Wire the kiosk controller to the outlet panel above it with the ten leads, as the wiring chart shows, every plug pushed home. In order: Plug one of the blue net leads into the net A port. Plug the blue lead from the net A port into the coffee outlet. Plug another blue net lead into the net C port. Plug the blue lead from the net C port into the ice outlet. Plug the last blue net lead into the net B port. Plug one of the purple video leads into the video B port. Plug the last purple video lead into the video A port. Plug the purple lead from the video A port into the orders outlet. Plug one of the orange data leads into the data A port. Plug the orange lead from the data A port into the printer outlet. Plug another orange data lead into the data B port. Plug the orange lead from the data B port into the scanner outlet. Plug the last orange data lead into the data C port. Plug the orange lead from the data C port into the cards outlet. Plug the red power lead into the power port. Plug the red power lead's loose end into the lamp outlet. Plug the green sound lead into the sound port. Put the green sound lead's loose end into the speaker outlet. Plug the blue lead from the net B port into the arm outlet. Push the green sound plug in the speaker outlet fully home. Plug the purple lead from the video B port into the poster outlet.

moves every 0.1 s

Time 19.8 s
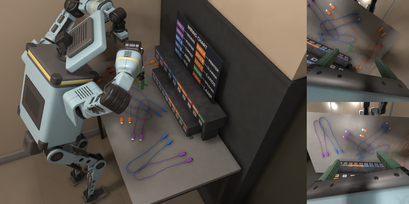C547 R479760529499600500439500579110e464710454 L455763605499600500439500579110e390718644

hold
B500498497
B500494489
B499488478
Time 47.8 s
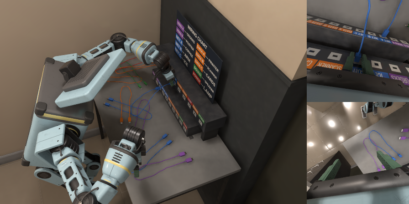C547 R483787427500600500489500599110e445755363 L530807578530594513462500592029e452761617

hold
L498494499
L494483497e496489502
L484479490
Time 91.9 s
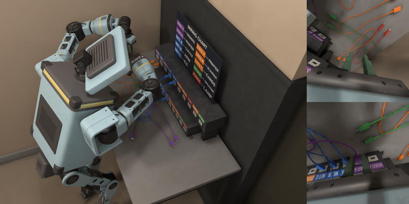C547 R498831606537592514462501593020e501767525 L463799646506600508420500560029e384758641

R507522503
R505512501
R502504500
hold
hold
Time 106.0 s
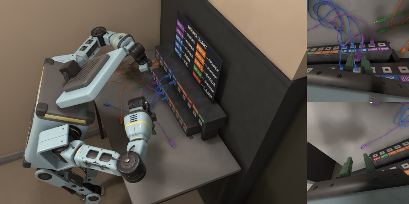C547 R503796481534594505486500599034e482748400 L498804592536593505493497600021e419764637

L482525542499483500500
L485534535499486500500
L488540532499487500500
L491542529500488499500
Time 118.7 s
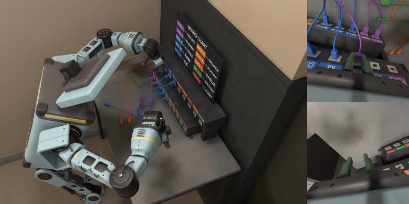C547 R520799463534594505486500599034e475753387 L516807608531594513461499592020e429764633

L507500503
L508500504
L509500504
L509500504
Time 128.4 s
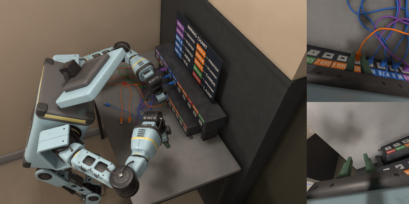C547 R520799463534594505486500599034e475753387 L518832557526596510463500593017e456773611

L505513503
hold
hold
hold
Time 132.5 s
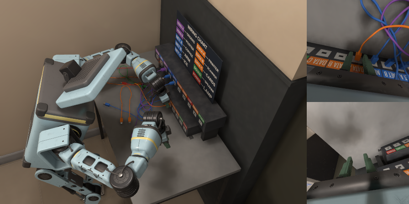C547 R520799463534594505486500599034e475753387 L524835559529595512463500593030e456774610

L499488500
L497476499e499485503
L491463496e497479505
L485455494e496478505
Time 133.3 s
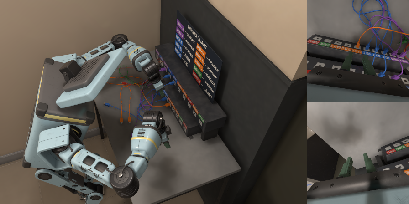C547 R520799463534594505486500599034e475753387 L514805556529595512463500593030e454760612

L495488498
L499495499
hold
hold
B496499500
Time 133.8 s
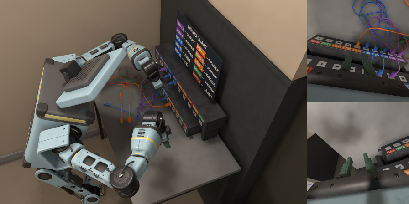C547 R520799463534594505486500599034e475753387 L514803555529595512463500593030e454758612

B484497499
B469494498
B456491497
L495497498500501499500 B449489497
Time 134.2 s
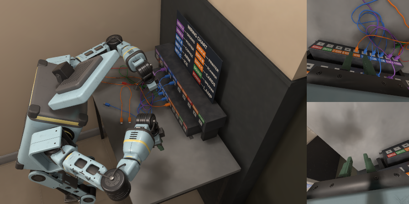C547 R509799458534594504487500599034e464753383 L503803551529595511463500593030e444758608

B449489497
B457491498
B470494498
B486497499
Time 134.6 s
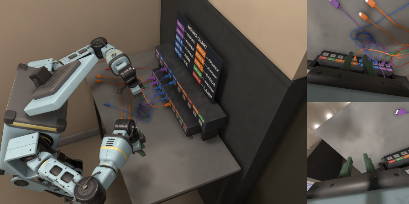C547 R489798450534594505487500599034e445753376 L484802543530595511465500594030e426758601

hold
hold
L502501501
hold
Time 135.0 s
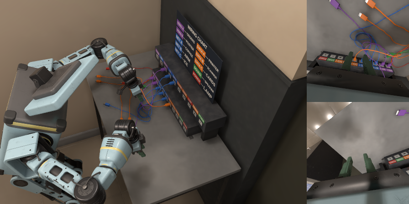C547 R491799451534594504487500599034e444753376 L485803543529595511465500594030e426758601

hold
hold
hold
hold
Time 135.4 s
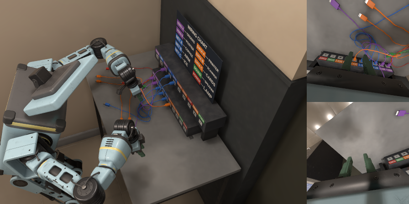C547 R490799450534594504487500599034e444753376 L484803543529595511465500594030e426758601

hold
L499501513500499500500
L498503528500498500500
L498504541500497500500
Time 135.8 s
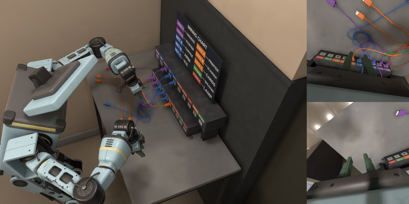C547 R490799450534594504487500599034e444753375 L484803549529595511463500593030e422759604

L499504547500496499500
L499505550500496499500e472502525
L498505552500496500500
L498504552501495500500
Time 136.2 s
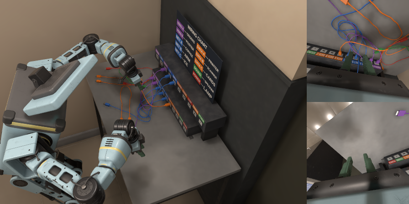C547 R490798450534594504487500599034e444753375 L483805570529595513458501591030e411761615

L499505552501495500500
L499504552500496499500
L498505552500496499500
L498505552501496500500
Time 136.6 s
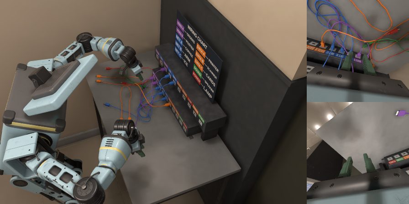C547 R490799450534594504487500599034e444753375 L483807593529594515452501588030e400764622

L498505552501496500500e482500509
L499504551500495499500
L498504552501495499500
L498504552501496500500
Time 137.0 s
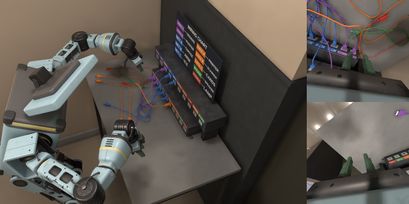C547 R490799450534594504487500599034e444753375 L482809615528594518446500584030e392765626

L498505552500496500500
L499505550500496499500
L499504546501496499500e497499501
L499503536501497500500
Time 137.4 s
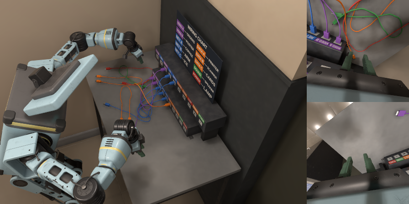C547 R490799450534594504487500599034e444753375 L481811637528594519441501581030e389766627

L499502524501498500500
L499503512
L500499505
hold
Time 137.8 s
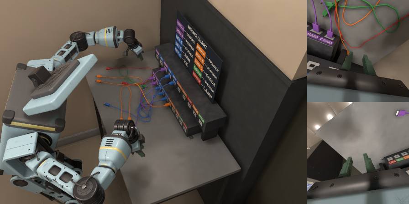C547 R490799450534594504487500599034e444752376 L481812644527594521440500580030e390766627

hold
L508507496500502495495
L516515493500504490500
L521521491500506486500
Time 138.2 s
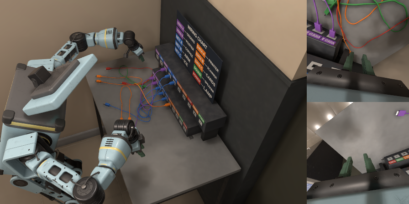C547 R490799450534594504487500599034e444752376 L485815643535592520442504582025e389767627

L525523490499508483500
L526524489499509483500
L525524491500508484500
L525526497500506490500
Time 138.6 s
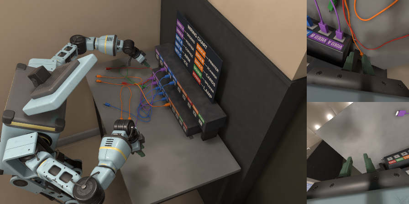C547 R490799450534594504487500599034e444752376 L495825638557581514455517588025e387773627

L523526504500503495500
L521520506e521507492
L516514506
L509506504
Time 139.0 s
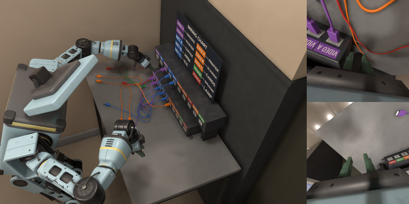C547 R490799450534594504487500599034e444753376 L504835641561578512458519589025e396777624

hold
hold
L500500500
L501501500
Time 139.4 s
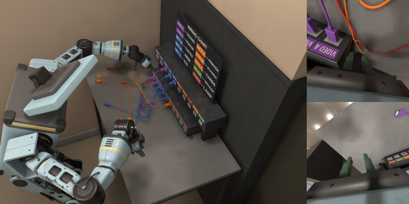C547 R490799450534594504487500599034e444753375 L505835641561578512458519589025e396777624

L505507503
L508513505
L509516504
L507516503
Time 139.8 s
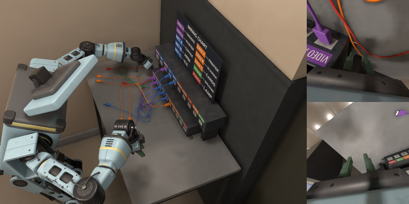C547 R490799450534594504487500599034e444753375 L508840643561578512458519589025e400779621

L504509502499500500500
hold
L500501500
hold
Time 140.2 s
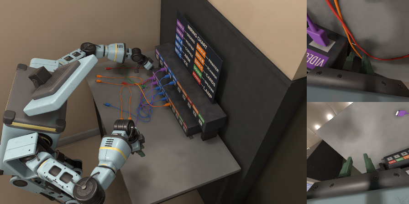C547 R490799450534594504487500599034e444753375 L509842643561578511458520589025e402781620

L500501500500500500475
L500502500
hold
L501501500
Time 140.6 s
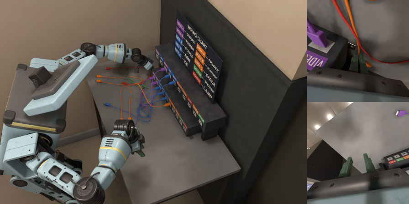C547 R490799450534594504487500599034e444753375 L508842643561578511458520589003e402781620

hold
hold
L500499500
L497492499
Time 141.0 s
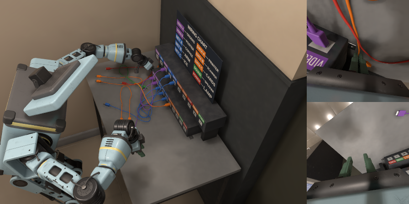C547 R490799450534594504487500599034e444753375 L508842643561578511458520589003e402781620

L492484497
L484482496500501502500
L476485496501502504500
L469490498501503507500
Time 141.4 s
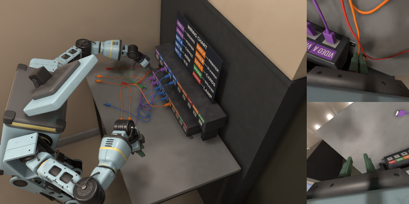C547 R490799450534594504487500599034e444753375 L500835641558581511459517590003e395777624

L465496501501504511500
L464500502502505512500e482490507
L463501501502505512500e482490507
L463503499501504513500
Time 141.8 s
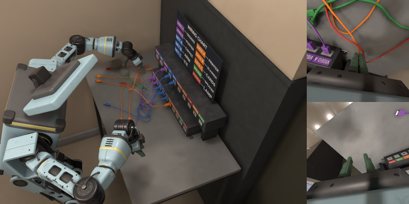C547 R490799450534594504487500599034e444753375 L484835642544589510463508593003e385773628

L463507498501504513500
L467508498501504511500
L471512498501503510500
L481515497501502506500
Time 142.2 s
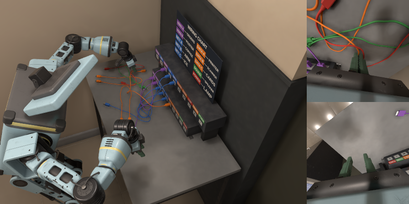C547 R490799450534594504487500599034e444753375 L471839641530595510467500594003e379772630

L491516498
L497510499
L500503500
hold
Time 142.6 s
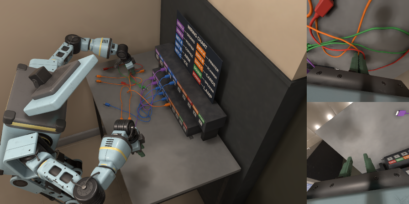C547 R490799450534594504487500599034e444753375 L469842641529595510468500595003e378773630

hold
hold
hold
L500500500500500500527
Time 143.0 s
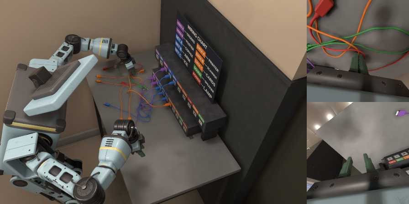C547 R490799450534594504487500599034e444753375 L469842641529595510468500595003e378773630

hold
hold
hold
hold
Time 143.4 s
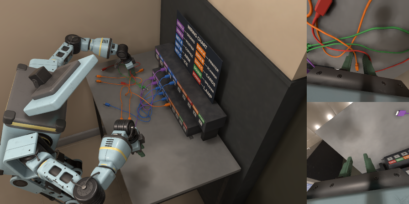C547 R490799450534594504487500599034e444753375 L469842641529595510468500595030e378773630

L500491500
L501479500
L506466502500498500500
L512457505500496500500
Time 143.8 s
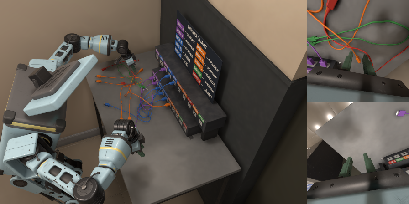C547 R490799450534594504487500599034e444753375 L471832641529595511466500594030e378771630

L519453508500494499500e516488497
L524457510501492498500
L522464509501493498500
L517474506501495499500
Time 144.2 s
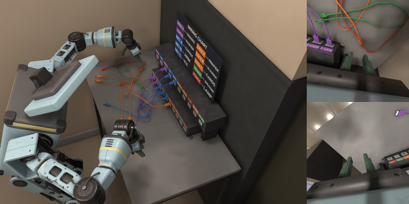C547 R490799450534594504487500599034e444753375 L480814645530594514457500590030e386767628

L510485505501496500500
hold
L500500500500500500500
hold
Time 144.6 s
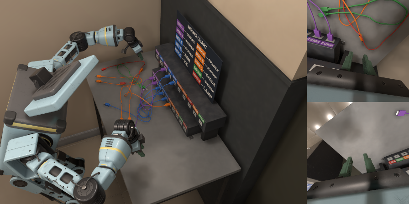C547 R490799450534594504487500599034e444753375 L482812646530594515455500589030e389766627

hold
B506501500
B520504500
B533506500
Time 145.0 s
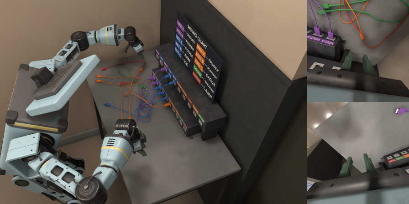C547 R494798452535594505487500599034e447753377 L486811647531594516455500589030e392766628

B540507500
B535507500
B522505500
L495497499500500499500
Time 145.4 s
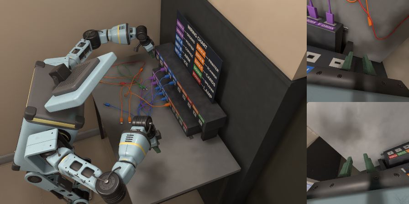C547 R509799457533594504487500599034e461753381 L501813652529594515455500589030e407766633

L495496499
L497497499
hold
hold
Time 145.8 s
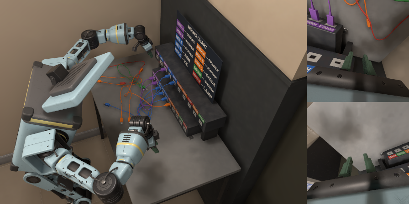C547 R507799456534594504487500599034e461753381 L499812651530594515455500589030e406766633

hold
hold
L489503499496496503500
L477508498492491506500
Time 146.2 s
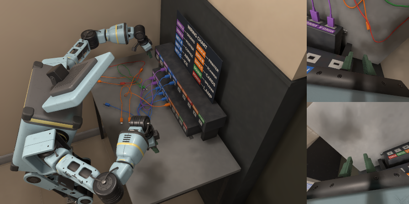C547 R507799456534594504487500599034e461753381 L496813651527595513451502587030e405766633

L463513498487486508500
L454516498482481510500
L458518503477478509500
L471519506476477508500
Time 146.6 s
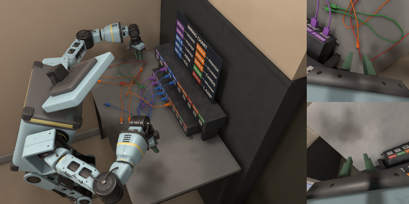C547 R507799456534594504487500599034e461753381 L478820651514599490427516566030e397768635

L498518504481481506500
L520516501487487503500
L522517498494494501500
L511519499
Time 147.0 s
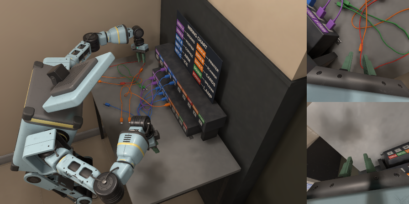C547 R507799456534594504487500599034e461753381 L484827652512596476417522550030e407771632

L503513500500500500500
hold
hold
hold
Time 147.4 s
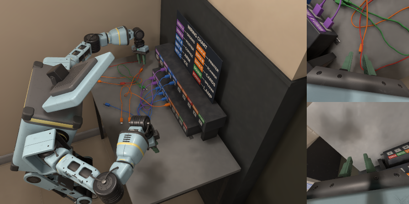C547 R507799456534594504487500599034e461753381 L484830652512596476417523550030e408772632

L498501503506501499500
L495502507512503497500e484494507
L493503510515503496500
L493503511517503496500
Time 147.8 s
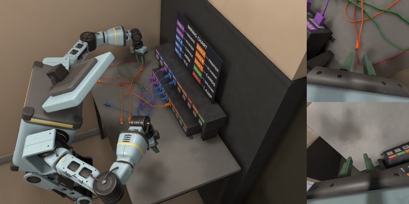C547 R507799456534594504487500599034e461753381 L482831655515599493419516557030e402771634

L493504511519503496500
L493503511519502496500
L493503511518502495500
L494504511517502495500
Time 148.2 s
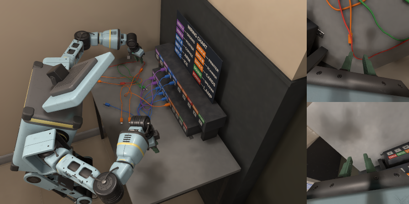C547 R507799456534594504487500599034e461753381 L479832660522595520422505563030e392771636

L495510509514501496500
L497518506510500497500
L499524503505500498500
L503523500
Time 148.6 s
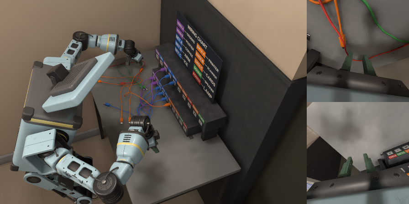C547 R507799456534594504487500599034e461753381 L478840662526591532423500563030e389772637

L511515494
L517505489
L519500488501499500500
L518499488
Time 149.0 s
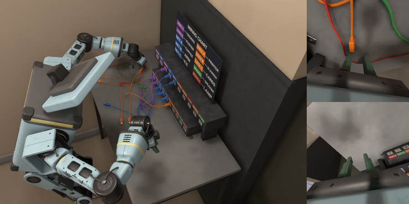C547 R507799456534594504487500599034e461753381 L485843658526591532422500563030e395774636

L517500489500498500500e518499496
L514500491499497500500
L509500494
hold
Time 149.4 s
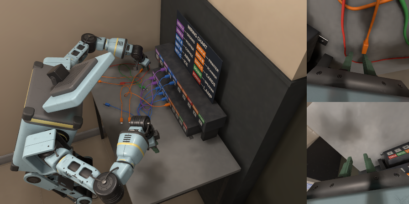C547 R507799456534594504487500599034e461754381 L490843654525591532421500561030e402774634

hold
hold
hold
hold
hold
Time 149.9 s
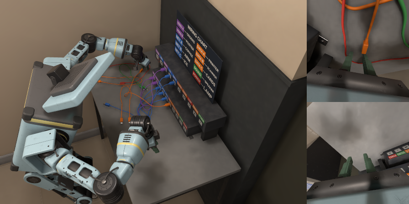C547 R507799456534594504487500599034e461754381 L490843654525591532421500561030e402774634

L497499502500497501500
L495499503499494501500
L494499500497494501500
L492498495497495502500
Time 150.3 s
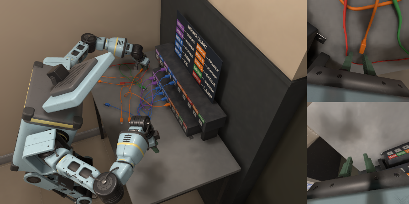C547 R507799456534594504487500599034e461754381 L488842655521593532416500555030e401774634

L490497489498496502500
L490497484498497502500
L495497485498498501500
L500496487
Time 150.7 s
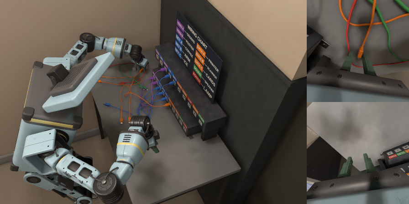C547 R507799456534594504487500599034e461754381 L485841649518594530414500551030e400773635

L505498490
L507499493
L501498496
L495496497
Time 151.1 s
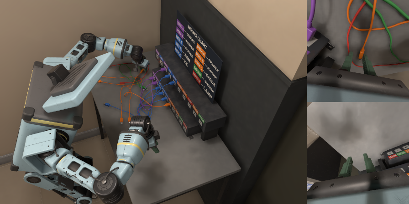C547 R507799456534594504487500599034e461754381 L486840646517594530414500551030e401773634

L495497498
hold
hold
hold
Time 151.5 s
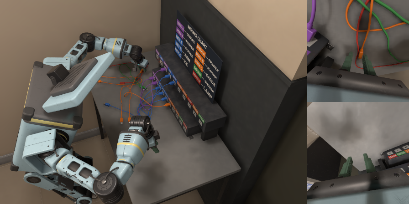C547 R507799456534594504487500599034e461754381 L485839645518594530414500551030e400773635

L499501502496500501500
L499501503492500501500
L499502504490500501500
L499502504489501501500
